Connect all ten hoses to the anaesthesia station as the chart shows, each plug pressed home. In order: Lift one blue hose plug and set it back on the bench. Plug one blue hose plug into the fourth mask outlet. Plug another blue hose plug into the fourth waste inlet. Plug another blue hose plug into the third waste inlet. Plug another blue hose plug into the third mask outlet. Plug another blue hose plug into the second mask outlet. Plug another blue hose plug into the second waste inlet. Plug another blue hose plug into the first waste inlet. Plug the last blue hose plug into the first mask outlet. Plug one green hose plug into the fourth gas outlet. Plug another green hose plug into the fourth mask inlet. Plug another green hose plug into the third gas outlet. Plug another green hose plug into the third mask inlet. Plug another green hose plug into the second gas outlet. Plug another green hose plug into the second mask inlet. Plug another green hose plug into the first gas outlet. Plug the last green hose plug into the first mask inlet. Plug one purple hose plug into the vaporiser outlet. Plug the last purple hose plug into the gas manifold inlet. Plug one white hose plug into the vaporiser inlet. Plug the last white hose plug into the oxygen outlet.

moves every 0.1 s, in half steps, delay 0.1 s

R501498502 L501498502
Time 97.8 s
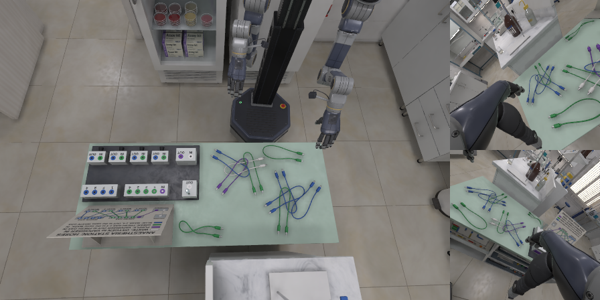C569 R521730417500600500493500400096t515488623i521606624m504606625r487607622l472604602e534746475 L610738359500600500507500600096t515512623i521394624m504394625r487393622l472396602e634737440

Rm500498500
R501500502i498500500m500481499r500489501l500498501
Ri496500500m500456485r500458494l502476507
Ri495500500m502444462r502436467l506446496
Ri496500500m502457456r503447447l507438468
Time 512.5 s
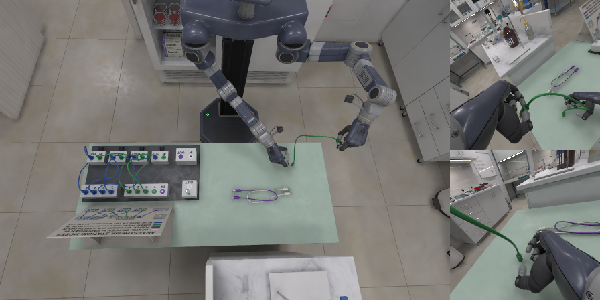C569 R591792350578562502502500400017t517524606i517569608m507543574r490540566l479539560e508775441 L624725344482598504523500597003t518467606i519442609m506455562r490457556l478458551e649700440

hold
R498498500
hold
hold
hold
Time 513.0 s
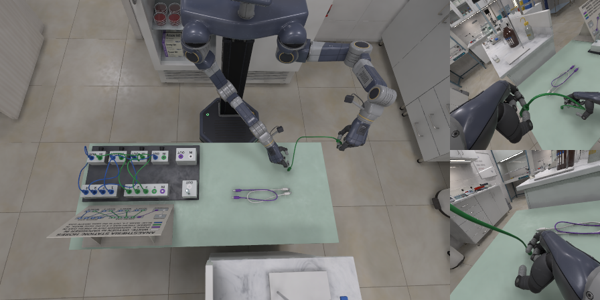C569 R591792349579562502502500400017t517524606i517569608m507543574r490540566l479539560e508774440 L624725344482598504523500597003t518467606i519442609m506455562r490457556l478458551e649700440

hold
hold
hold
hold
hold
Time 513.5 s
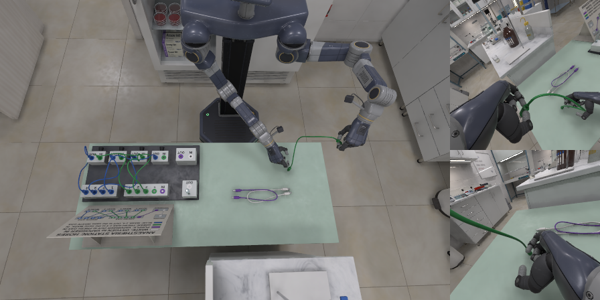C569 R591792349579562502502500400017t517524606i517569608m507543574r490540566l479539560e508774440 L624725344482598504523500597003t518467606i519442609m506455562r490457556l478458551e649700440

R497508486496500503500
R498518468493500507500
R496522460492498512500
R498524460492500512500
R510526466492500510500
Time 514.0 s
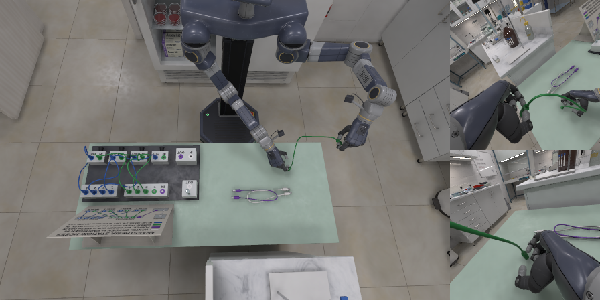C569 R591795343575566500503497400017t517524606i517569608m507543574r490540566l479539560e510773436 L624725344482598504523500597003t518467606i519442609m506455562r490457556l478458551e649700440

R522524475493500507500
R522516488
R516508499
R507502503
hold
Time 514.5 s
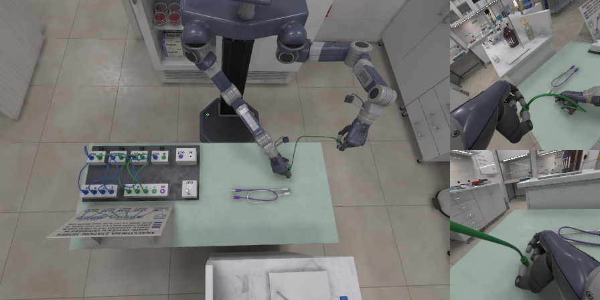C569 R595801337571570497503493400017t517524606i517569608m507543574r490540566l479539560e514768430 L624725344482598504523500597003t518467606i519442609m506455562r490457556l478458551e649700440

hold
hold
Rt500505500i500495500
R496498501
Ri500495500
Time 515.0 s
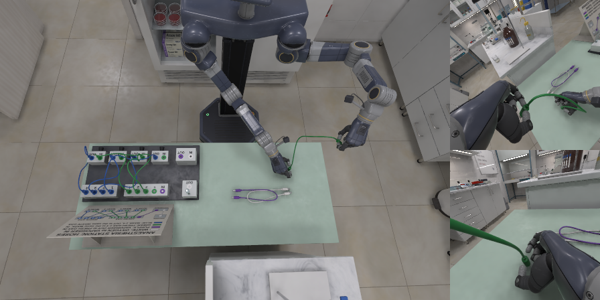C569 R596801337571570497503493400016t517525607i517568608m507543574r490540566l479539560e514768430 L624725344482598504523500597003t518467606i519442609m506455562r490457556l478458551e649700440

Ri500495500
Rt500501500i500495500
Rt500502500i500495500
Rt500503500i500495500
Rt500504500i500495500
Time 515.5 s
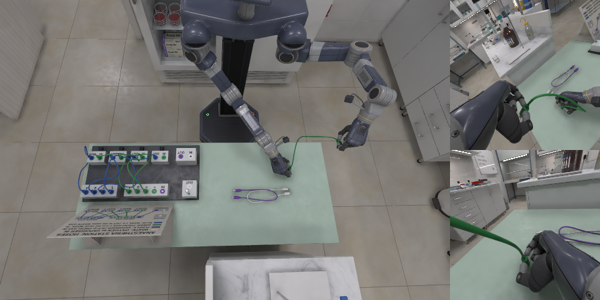C569 R595801337571570497503493400007t517530607i518560608m507543574r490540566l479539560e514768430 L624725344482598504523500597003t518467606i519442609m506455562r490457556l478458551e649700440

Rt500504500i500495500
Rt500501499i500498499
R498500502t501504497i501495496m500500498r500501498l500500498
Rt501507495i502492494m500500497r500500497
Rm500500497l501500497
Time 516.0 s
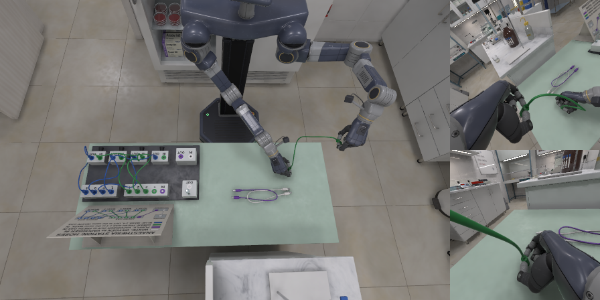C569 R595801337571570497503493400003t517532607i518558608m507543573r490540565l479539559e514768430 L624725344482598504523500597003t518467606i519442609m506455562r490457556l478458551e649700440

Rt501508497i502490495m500500497r500500497
Rm500500497r500500497l501500498
Rm500500497l500500498
Rt500508496m500500497r500500497l500500498
hold
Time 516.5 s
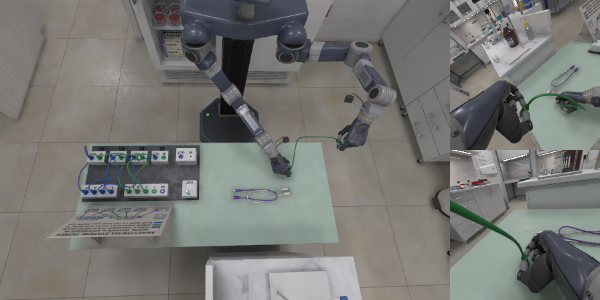C569 R595801337571570497503493400002t518533606i519558608m507543568r490540561l479540555e514768430 L624725344482598504523500597003t518467606i519442609m506455562r490457556l478458551e649700440

Rm500500497r500501497l500501498
hold
hold
Rm500501498r499501498l500501498
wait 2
R494472499500502500500t501512494i503486491r500502500 L484498489501494504500
R484446493500506500500t501516492i503483489r500502500 L468498474502490510500
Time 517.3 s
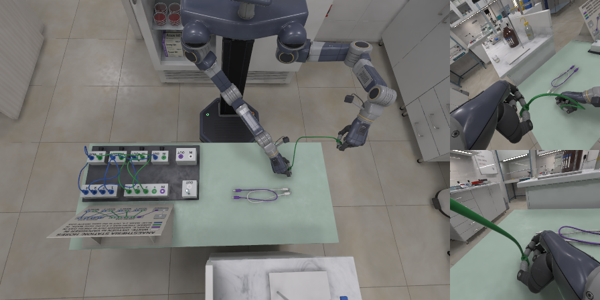C569 R595801337571570497503493400003t518533606i519558609m507544563r490541556l478541551e514768430 L624725344482598504523500597003t518467606i519442609m506455562r490457556l478458551e649700440

R464434474500514498500t502516491i504483488m500501500 L456498462503486514500
R443434458501522496500t502517491i504482488 L450498453501482516500e488492462
R433436450501528494500r500500499 L447496449501480516500e486490458
R431440450501528496500 L445496450501480516500i502509494m500500501
R429444449501528496500 L446496451499482516500t501493497i501509495
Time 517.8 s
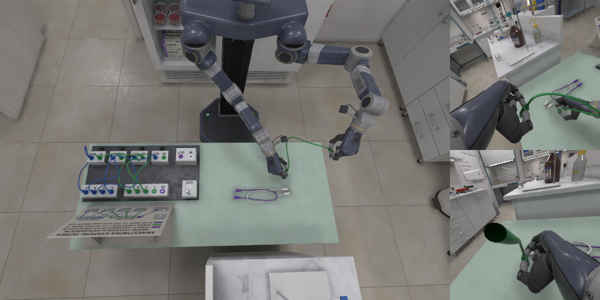C569 R584785328572568486487493401003t518533607i518557609m507545563r490543556l478541551e516767431 L612725333469595503509500600003t518467606i519442609m506455562r490457556l478458551e647698431

R428444447501530496500 L448498451499480516500
R429444449499530496500e521474484 L446498451498480519500
R431442450499528494500 L445496450497482517500
R431442450499528494500 L446496451497482517500t501492496i502509494e478494459
R429444449499530496500 L446498451495480517500t501493497i502508495
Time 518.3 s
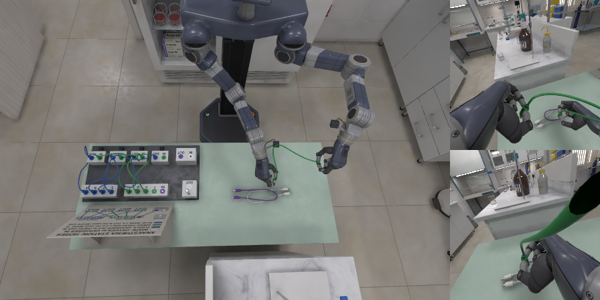C569 R565769313569565467460495408003t518533607i518557609m507545563r490543556l478541551e520762427 L596724318454589496491500600003t518467607i518442608m506455563r490457556l478458551e642699419

R429442449499530496500 L446496451495480517500t501491496i502510494
R429442449499530496500 L446498451495480517500t501493497i502508495
R431444448497530496500 L445498450495480515500
R431444448497530496500 L446498451495482515500t501492496i502509494
R431442450497528496500 L446496451493482516500e468496463
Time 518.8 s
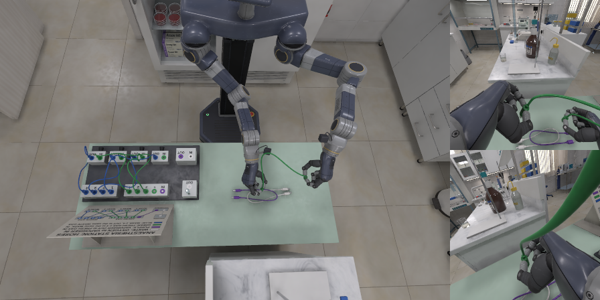C569 R545754297559562448436497423003t518533607i518557609m507545563r490543556l478541551e524753418 L581724303442580483473500596003t518467607i519442608m506455563r490457556l478458551e635698409

R431442450497528494500 L446498451493480516500t501490495i502511493e464492462
R429444451497530494500 L446496451491480516500t500492496i501509494e462494463
R429444449497530496500 L446496451491480516500t501490496i501511494
R431442448497530496500 L446496451491480516500t501489495i499512493
R431444450497530496500 L446498451491480514500t502487493i502514491
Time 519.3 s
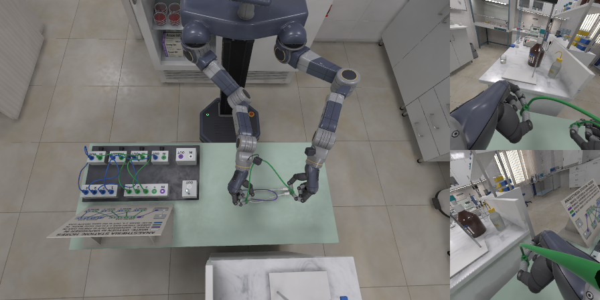C569 R525738282544558432417498444003t518533607i518557609m507545563r490543556l478541551e522741405 L566723289434568467456500590003t518466606i519442608m506455563r490457556l478458551e625697399

R429444451497528496500 L446498451491480514500t502485492i502515490
R432446452495528497500 L448496453491482514500t503483491i504516489e442502462
R446456464495522497500 L458496463492486512500e450500471
R463470477498514498500 L471496477493490507500
R482482491498508500500 L486498491496494503500t501485492i503515490
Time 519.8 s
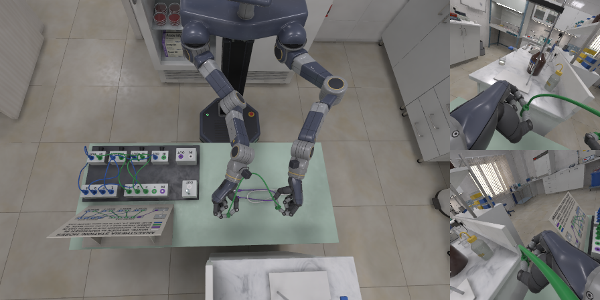C569 R507724268527555421405500467003t518533607i518557609m507545563r490543556l478541551e513726390 L552723275433556452442500581003t518467607i518442608m506455563r490457556l478458551e611697389

R494492501 Lt500490495i502511493m500500499r500499499
Lt500493496i501508495
Li502508495
R498500502
hold
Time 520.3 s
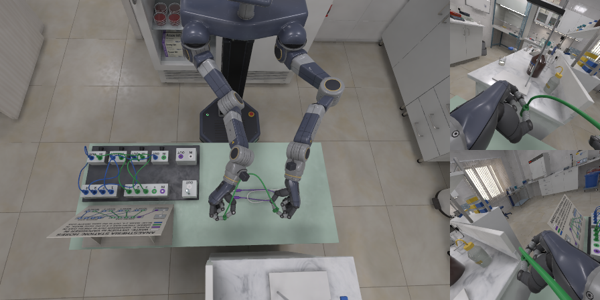C569 R504722266524554420404499471003t518533607i518557609m507545563r490543556l478541551e511724389 L551723273433554449440500580003t518467607i518442608m506455562r490457555l478458550e609697388

hold
Rt501517491i504482486m500500499 B500501497
B500502489
B500504477
B501507466
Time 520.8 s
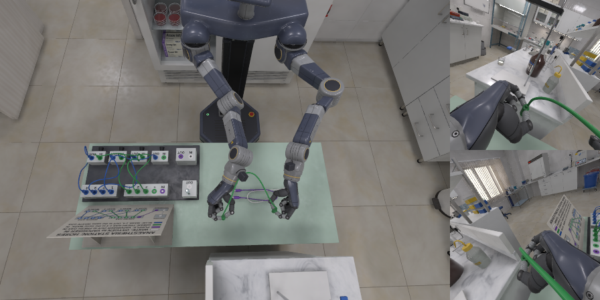C569 R502722266523554419404499472003t518533607i519557609m507545563r490543556l478541551e510724389 L548723273432554450441500581003t518466606i520442608m506455562r490457555l478458550e608697387

B501509456
B501510447
B502511439
B502513433
L497498503 B502514428
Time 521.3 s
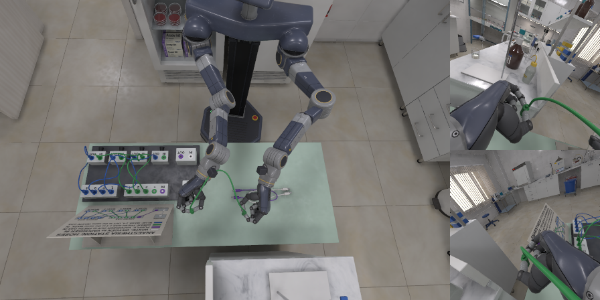C569 R470722273508554416401499490003t517533607i519557609m507545562r490543556l478541551e500724392 L517723271424554463457500590003t518466606i520442608m506455562r490457555l478458550e596697372

B502514425
B502515424
B502515424
B502514426
B502513430
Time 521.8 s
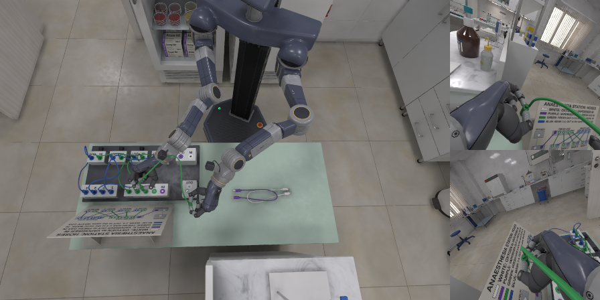C569 R423722295484554418402499519003t517533607i519557609m507545562r490543556l478541551e486724400 L467723280417554487484500599003t518466606i520442608m506455562r490457555l478458550e572697354

B502512436
B502511442
B501510451
B500508460
B500505471
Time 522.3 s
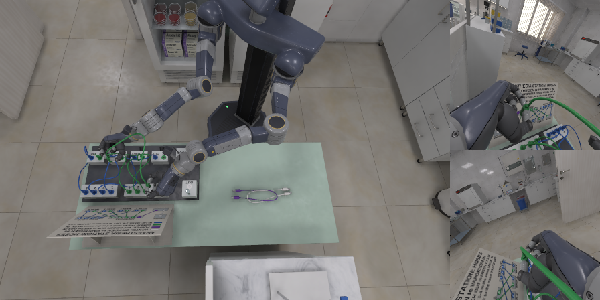C569 R390722323465554424409499541003t517533607i519557609m507545562r490543556l478541551e476724410 L429723297416555506508500600003t518466606i520442608m506455562r490457555l478458550e549697345

B501503482
B501501493
hold
Lt502493497
hold
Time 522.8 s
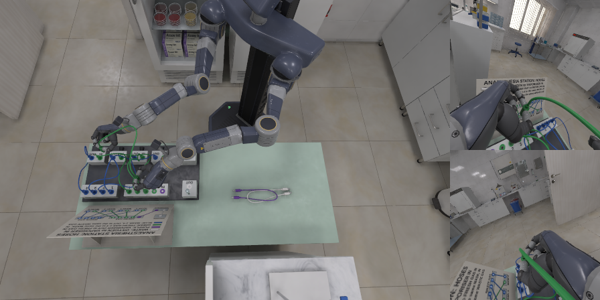C569 R383723331460554426412499547003t517533607i519557609m507545562r490543556l478541551e474724413 L420723303417555512514500599003t518466606i520442608m506455562r490457555l478458550e543697344

hold
hold
hold
hold
L502502504
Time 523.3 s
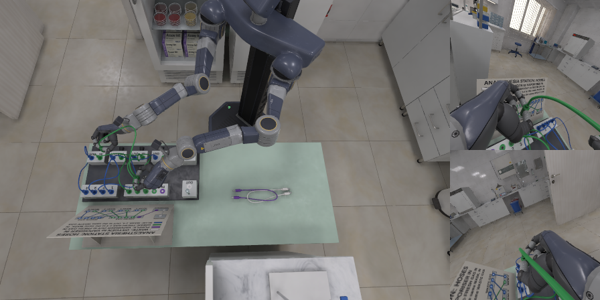C569 R383722331460554426412499547003t517533607i519557609m507545562r490543556l478541551e474724413 L420723303417554512514500599003t519467606i520442608m506455562r490457555l478458550e543697344

R501504506 L501526506
R501512506 L499554504
R499522504 L498582503e489542498
R499524504 L497598505e488550499
R498526506 L498604506e490560500
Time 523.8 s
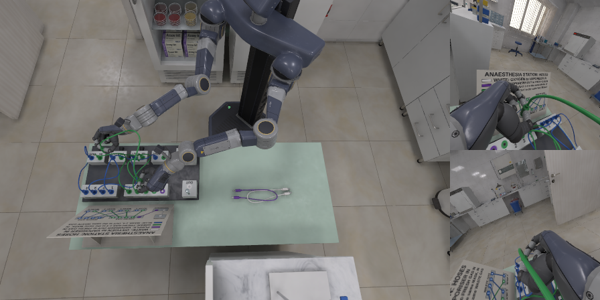C569 R383726331460554426412499547003t517533607i519557609m507545562r490543556l478541551e474726413 L420737303417555512514501599003t519467606i520442608m506455562r490457555l478458550e542702343

R500524507 L499604504e487564505
R501526506500502500500 L499604504e486566510
R501526506 L498604506t501491496i501510494m500500501e481572514
R498526506t502516492i504481486 L499604504t501489495i501511493e478576519
R499526504498500499500 L501600503500500500500t501493497i500508496e479574524
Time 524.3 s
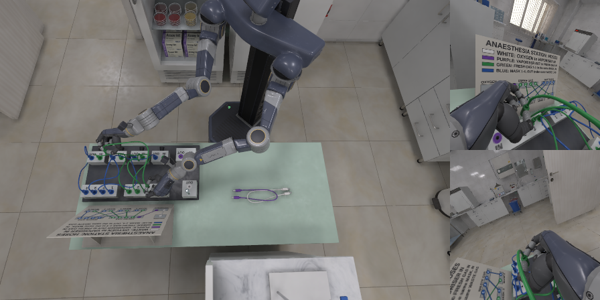C569 R382734332460554426412499548003t517533607i519557609m507545562r490543556l478541551e475731414 L419767304417555512514500599003t519467606i520442608m506455562r490457555l478458550e539720344

R499518504 L501578506t501492496i501509495e482558524
R501512506 L502554504t501490495i502510494e484540520
R501504506 L502524504499500502500t501488494i502512493e488518511
L502506504t500493496i501508495m500500499e492504504
Le493500503
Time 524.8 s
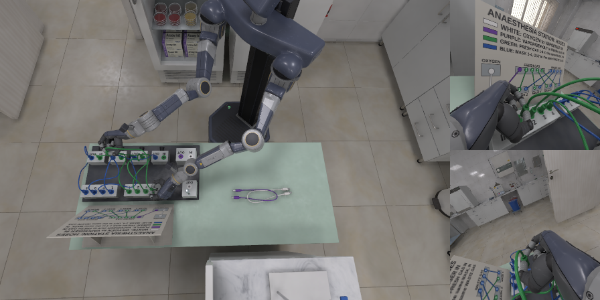C569 R382738332460554426412500548003t518533607i519557609m507545562r490543556l478541551e475733415 L419783304417554512515501599003t519467607i518442608m506455563r490457555l478458550e536733349

hold
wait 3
R502498504
R503498507 L502496504
hold
hold
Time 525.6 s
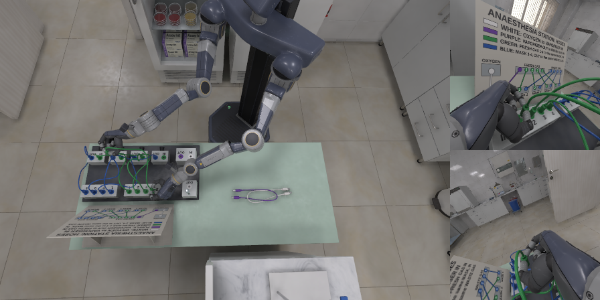C569 R382738332460554426412500548003t518533607i519557609m507545562r490543556l478541551e475734415 L419783304417554512515501599003t519467607i518442608m506455562r490457555l478458550e536734349

hold
L502504504496500492500
L503508502492500487500
R501498503 L502508504494500491500
L502508504498500496500
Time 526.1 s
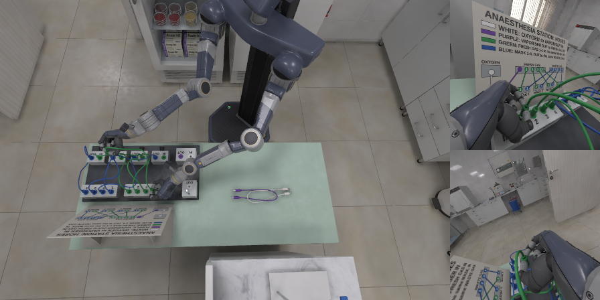C569 R382738332460554426412500548003t518533607i519557609m507545562r490543556l478541551e475734415 L419784304420559510515503599003t519467607i518442608m506455562r490457555l478458550e535732349

L502508504
L504508505
L504508505
L502508504
L501506503
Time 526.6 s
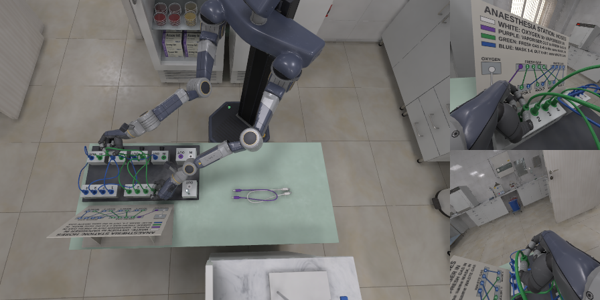C569 R382738332460554426412500548003t518533607i519557609m507545562r490543556l478541551e475734415 L420786304420560510515504599003t519467606i518442608m506455562r490457555l478458550e534733350

hold
Lt500491496i502510495m500500501
Lt500489495i503511494
L501500506498500499500t500488494i503512493
L501500506497500491500t499489494
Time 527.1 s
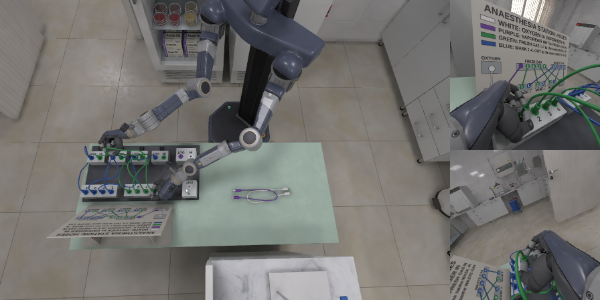C569 R382738332460554426412500548003t518533607i519557609m507545562r490543556l478541551e475734415 L419787304420560510515504599003t519467606i521443608m506455563r490457555l478458550e534734350

L503500502498498482500
L504500498497498476500t499490496i494508495
L504504498496498478500t501491496
L506506499497500486500t502492496
Li499508496
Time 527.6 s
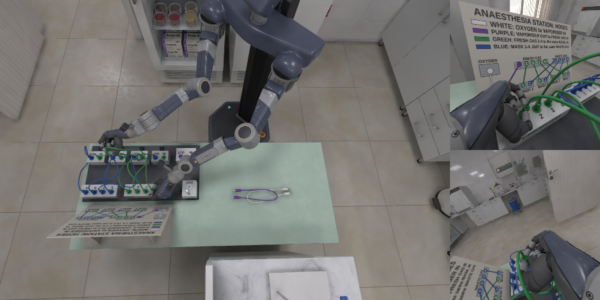C569 R382738333460554426412500548003t518533607i519557609m507545562r490543556l478541551e475734415 L420788304431572507515504599003t517467607i520443608m506455563r490457555l478458550e529726351

hold
Lt501493496i501507496
Lt500490495i501509495r500500501l500500501
L503500507t501485491i502514491
L504500508t501482490i503516490
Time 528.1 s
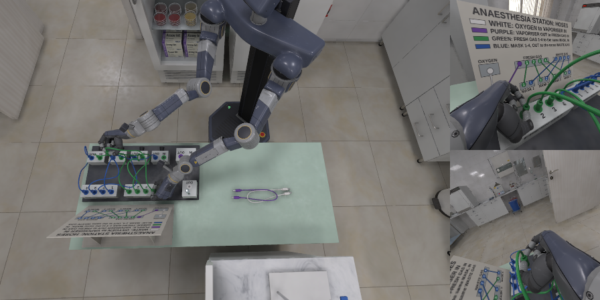C569 R382738332460554426412500548003t518533607i519557609m507545562r490543556l478541551e475734415 L420788304432573508515504599003t519467607i519442608m506455563r490457556l478458551e529726351

L504506508i503517489
L503514507t502481489
L503522507
L504526508
L503524507
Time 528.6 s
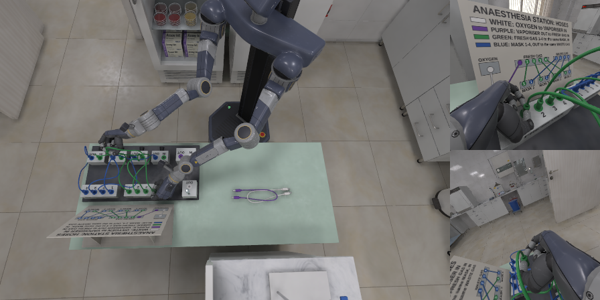C569 R383737333460554426412500548003t518533607i519557609m507545562r490543556l478541551e475734415 L420790304431572507515504599003t520466606i519442608m506455563r490457556l478458551e529727351

Rt502516493i504481485
L503508507t500482490r500500499
L503502507
L503500507
hold
